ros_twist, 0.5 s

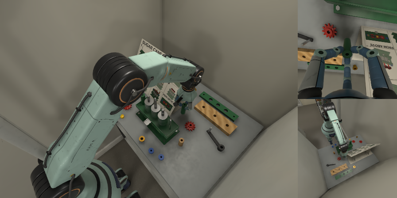R 583 7 962, 1 0 -100, 37 93 0, 20, tips 0 -19 145, 16 9 145, -15 8 145. Base. Camera 193 -245 1659, 32 48 -82, 77 -63 -7

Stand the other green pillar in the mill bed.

twist: {linear: {x: -0.103, y: -0.033, z: 0.204}, angular: {x: -0.01, y: -0.01, z: 0.27}}
gripper: {position: 0.004}
thumb: {thumb_x: 0.000, thumb_y: 0.012, thumb_z: -0.006}
index: {index_x: -0.011, index_y: -0.007, index_z: -0.009}
middle: {middle_x: 0.011, middle_y: -0.007, middle_z: -0.009}
cmd_vel: {linear: {x: 0.000, y: 0.000}, angular: {z: 0.000}}
